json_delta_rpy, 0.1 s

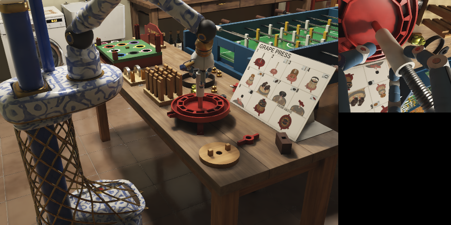R 445 -301 193, 20 45 -87, 39 78 50, 44, tips 0 -40 147, 22 12 150, -23 12 150. Base. Camera -286 -1427 707, 41 80 -45, 88 -48 -4

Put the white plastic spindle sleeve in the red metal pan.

{"arm": {"position": {"x": -0.6, "y": -0.1, "z": -12.7}, "grip": 0.21}}
